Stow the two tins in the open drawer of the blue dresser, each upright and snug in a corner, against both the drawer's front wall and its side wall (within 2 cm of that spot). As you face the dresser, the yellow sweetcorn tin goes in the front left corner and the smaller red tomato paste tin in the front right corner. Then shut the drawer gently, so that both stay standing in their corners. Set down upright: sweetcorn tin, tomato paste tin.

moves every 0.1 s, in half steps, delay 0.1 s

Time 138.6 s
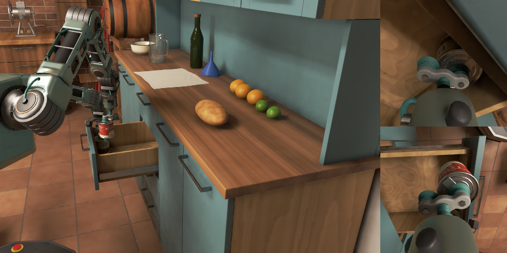C523 R414641595498600499416498446000e412531539 L391684642505600504424501565000e343596585

R492534506e488522516
R496516502504498496500e490510508
Re490500502
hold
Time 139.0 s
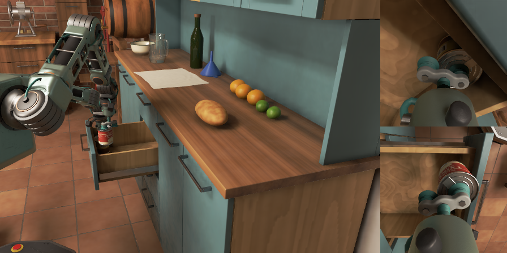C523 R413646595498600500418498443000e411534541 L391684642505600504424501565000e343596585

R500498500504500494500
hold
hold
R500508500 L500502500498500496530
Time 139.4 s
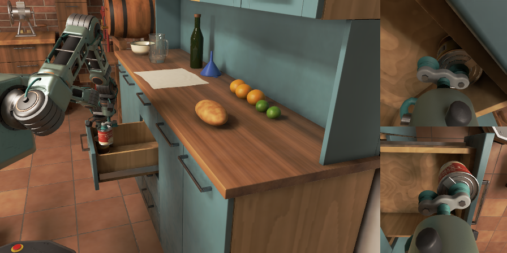C523 R413646595499600500418499443000e411534541 L391684642505600504424501565000e343596585

R500522500504500496500 L500502500500500498500
R498546500 L502494500
R496568500 L502480500
R496588500 L502456500
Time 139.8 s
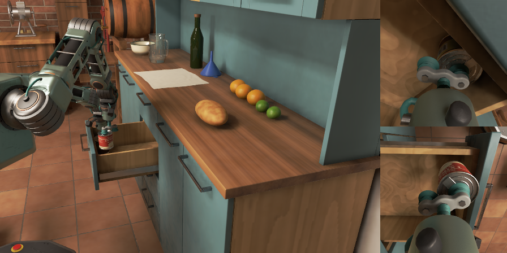C523 R413656595499600500418500443000e411541544 L391683642505600505424501565040e343593586

R494598500 L504434500
R496594498 L506414498
R496580498 L502402496
R494562496e508552514 L490396490
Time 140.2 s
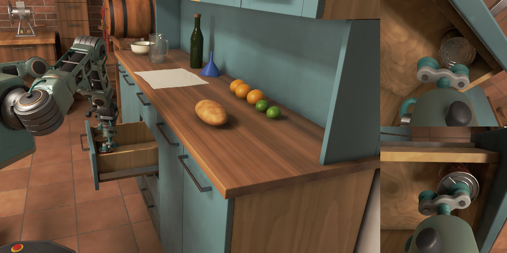C523 R412676595499600500418499443000e411556551 L392666642506600505424501565040e341576589

R494546492e518540508 L472400486
R494536490e512532506 L448414481
R494534488e498526506 L432428475
R496526492e490520506 L432444473
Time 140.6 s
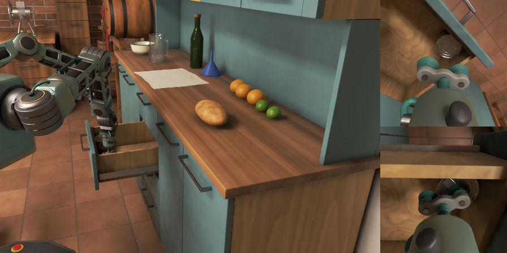C523 R411685593500600500418500443000e415564552 L382648638506600505424501565040e329554592

R498518496e490512504 L442454477
R498510498e492510504 L460470485
Re492502502 L476482492
L488494498
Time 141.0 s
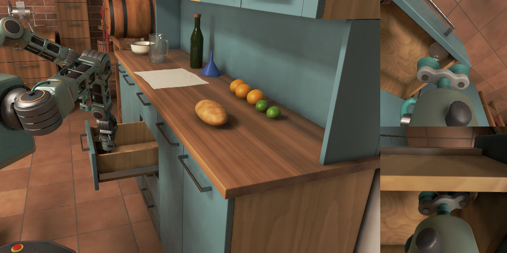C523 R411687593499600500418500443000e415566552 L373641635506600505424502565040e321544592

L496498500
hold
hold
R498504500500500500530
hold
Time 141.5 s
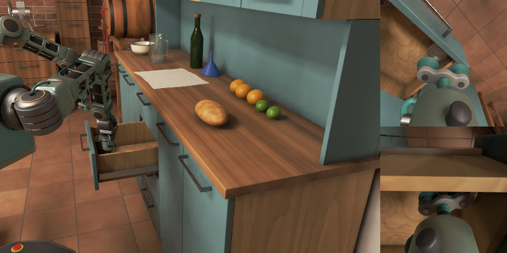C523 R411687593499600500418499443000e415566552 L372640635506600504424502565040e320543592

hold
hold
hold
hold
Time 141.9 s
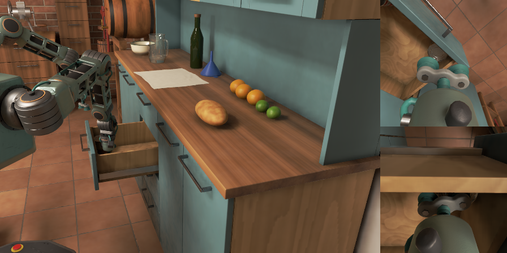C523 R411688593499600500418499443040e415567552 L372640635506600504424502565040e320543592

R500496500
R500486500 L500500500
R502470500
R502450502
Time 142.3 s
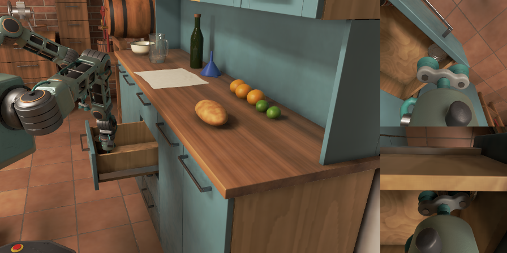C523 R411686593499600500418500443040e415564552 L372640635506600504424502565040e320543592

R502428502
R504410504
R498402500
R488402494
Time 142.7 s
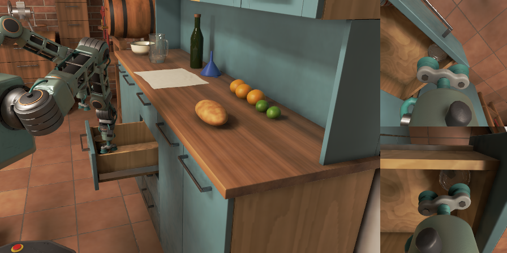C523 R411669593499600501418500443040e414548547 L372640635506600504424502565040e320543592

R476420486502508496500
R466450481508520492500
R456478475512528488500e478468486
R447492469514530486500e476484494
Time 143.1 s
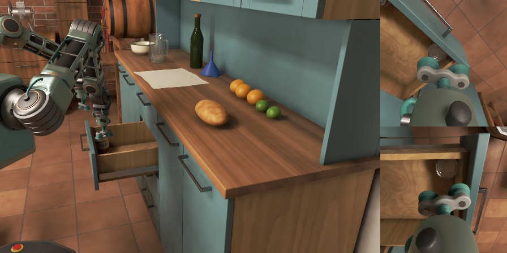C523 R405655590503600505413505451040e410537543 L372640635506600504424502565040e320543592

R441498465514530486500e478494498
R437500463514530486500e480506504
R439502463514530486500e480518510
R443504467514530486500e478526516
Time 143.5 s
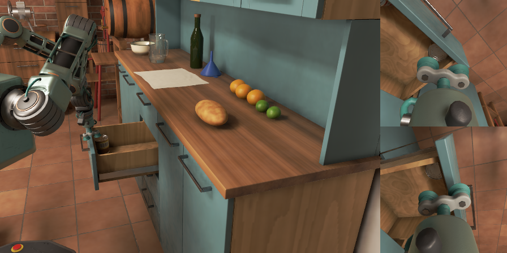C523 R394654584514598512406517471040e407536543 L372640635506600504424502565040e320543592

R450512471514530486500e472538522
R458520475514530486500e464546525
R468536479514530486500e464560527
R478554484514530486500e473588532
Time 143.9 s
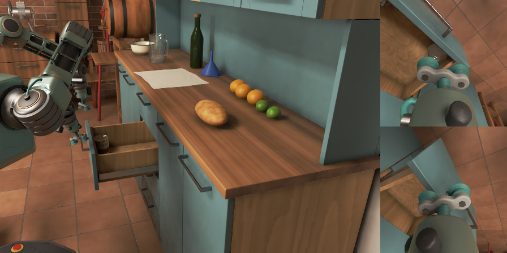C523 R382658577529594517404529498040e399547548 L372640635506600504424502565040e320543592

R490574490514530486500e481610534
R502584496514528488500e484620528
R510580498512526488500e490610518
R512564500510522490500e492586510
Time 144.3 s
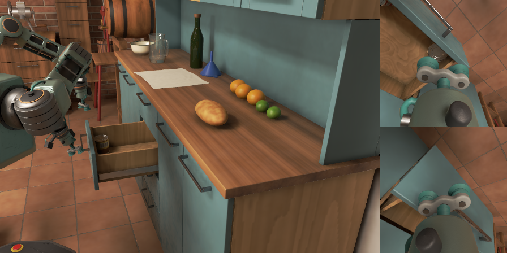C523 R380671575540590517409537519040e397565554 L372640635506600504424502565040e320543592

R516540504508514494500 Le498502502
R520520506
R516508504
R508500504
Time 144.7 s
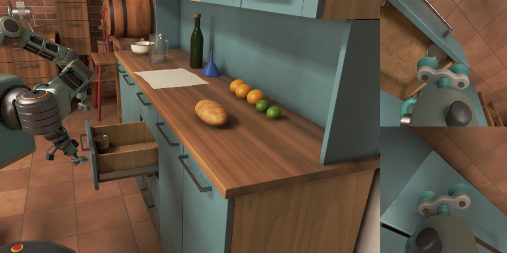C523 R384681576547587517414541531040e397577555 L372640635506600504424502565040e319543592

hold
R500500500
hold
R504500500
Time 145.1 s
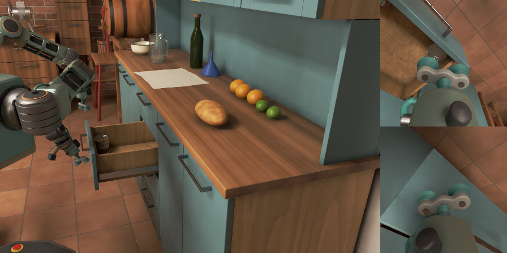C523 R385681576547587517414540531040e397577555 L372640635506600504424502565040e319543592

R508500498
R516498500500500498500
R524498504
R534500509
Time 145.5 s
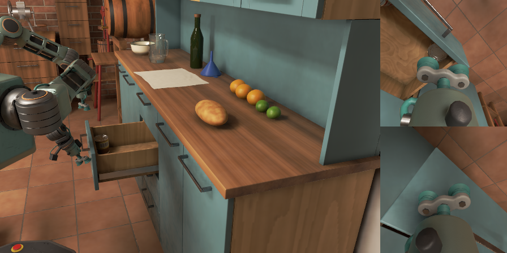C523 R387681576547587517414541531040e399577555 L372640635506600504424502565040e319543592

R548500515
R560500521
R568500525
R576498527
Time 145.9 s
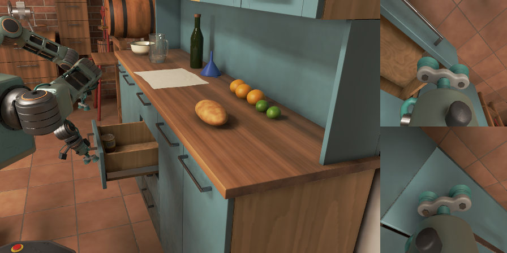C523 R399681580548586517414541531040e407575554 L372640635506600504424502565040e319543592

R578498529
R578500529
R578498529
R578498529
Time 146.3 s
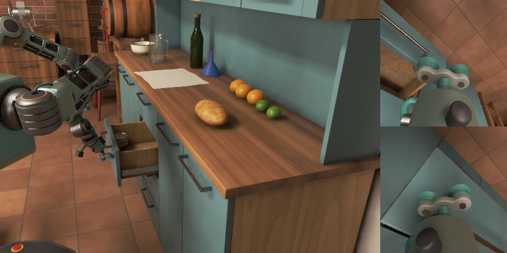C523 R415681585548586517414541531040e417573553 L372640635506600504424502565040e319543592

R579498531500500502500
R578500529
R580500529
R578500529
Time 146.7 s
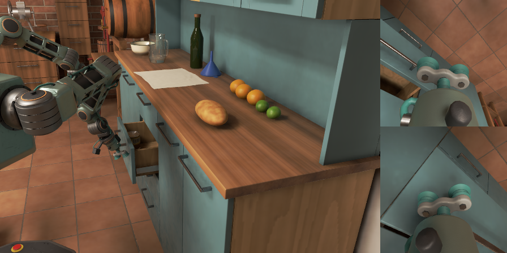C523 R431681591547587517414541530040e426573550 L372640635506600504424502565040e319543592

R578498529
R574498527
R570500525
R560500523
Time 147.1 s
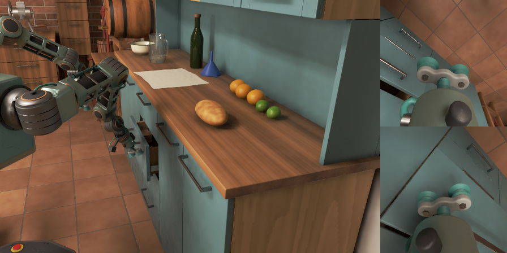C523 R445681596547587517414541530040e431573548 L372640635506600504424502565040e319543592

R550498519
R536498513500500500500
R522500508
R512500504
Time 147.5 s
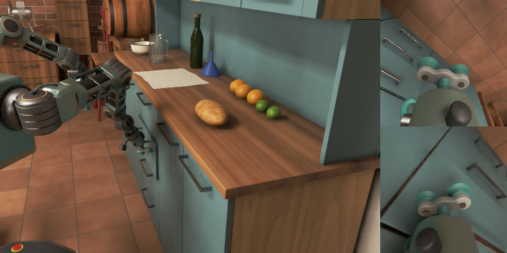C523 R454681599547587516414541530040e434575547 L372640635506600504424502565040e319543592

hold
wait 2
R502500502
hold
R504500502
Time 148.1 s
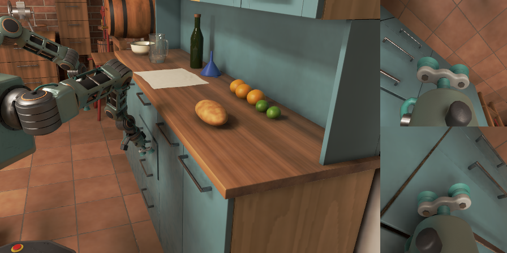C523 R455681599547586517414541530040e434575547 L372640635506600504424502565040e319543592

hold
hold
R504500500
hold
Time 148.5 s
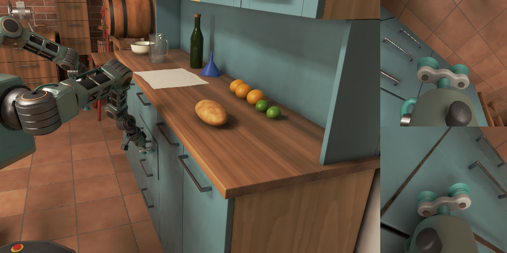C523 R455681599547586517414541530040e434575547 L372640635506600504424502565040e319543592

R504500502
R504500502
hold
R504500500
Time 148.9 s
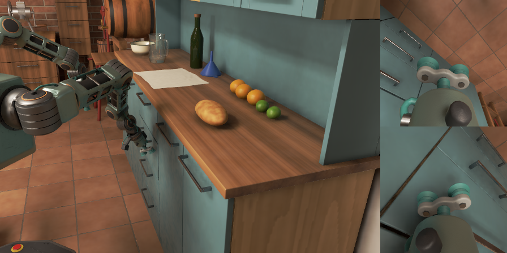C523 R456681600547586517414541530040e434575547 L372640635506600504424502565040e319543592

Re508502496
R504500502
hold
R504500502
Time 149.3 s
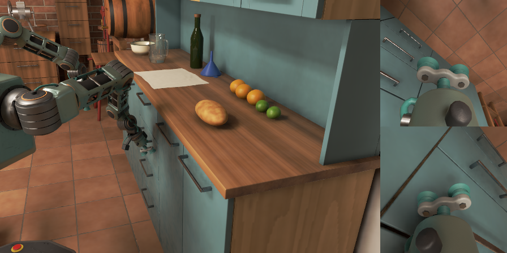C523 R457681600547586517414541530040e435576547 L372640635506600504424502565040e319543592

hold
R506500500
R506500500
R506500502
R506500502
R500500500
hold
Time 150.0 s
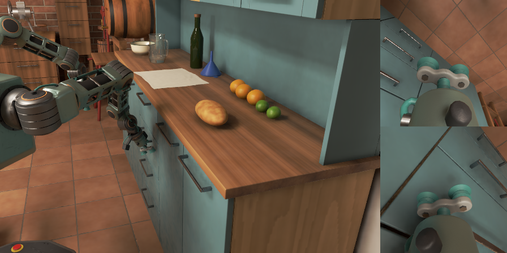C523 R457681600548586517414541531040e435576547 L372640635506600504424502565040e319543592

hold
hold
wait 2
R496498496
R488494492
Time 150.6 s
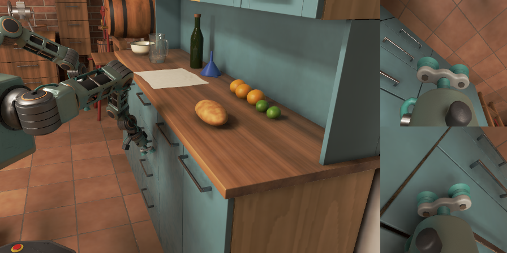C523 R456681600548586517414541531040e435575547 L372640635506600504424502565040e319543592

R472490488
R458484485
R444480479
R436478475
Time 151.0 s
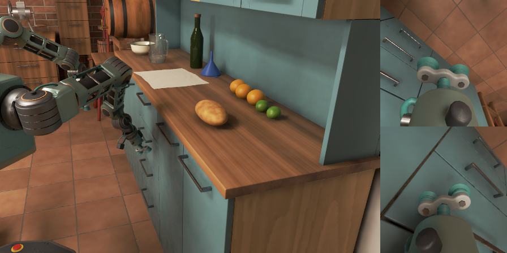C523 R448678597547587517414541530040e433571547 L372640635506600504424502565040e319543592

R442478477
R450482481
R466488487
R480494490
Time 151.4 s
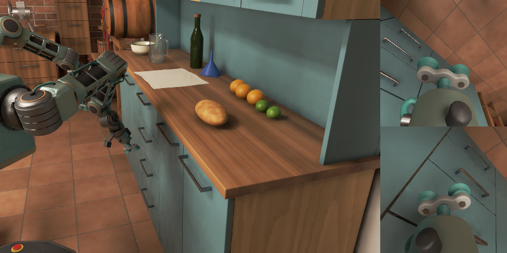C523 R437674593547587517414541530040e429567548 L372640635506600504424502565040e319543592

R492498496
R498498500
hold
hold
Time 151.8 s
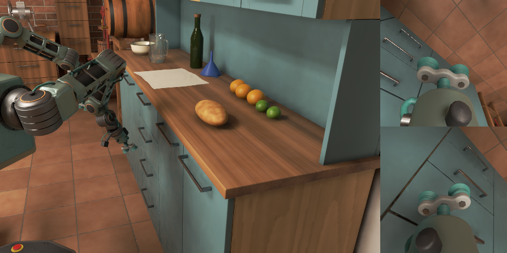C523 R436674592547587517414541530040e429566548 L372640635506600504424502565040e319543592

hold
hold
hold
hold
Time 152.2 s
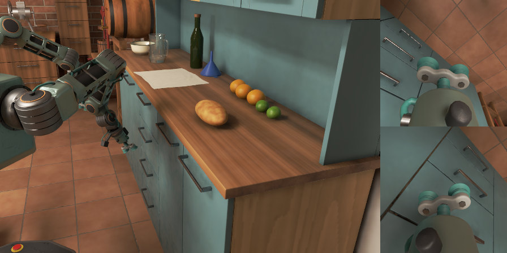C523 R436674593547587517414541530040e429566548 L372640635506600504424502565040e319543592

hold
hold
hold
hold
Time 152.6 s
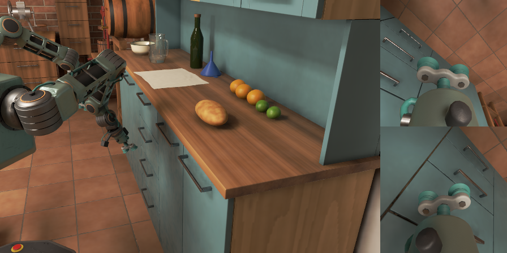C523 R436674593547587517414541530040e429566548 L372640635506600504424502565040e319543592

done
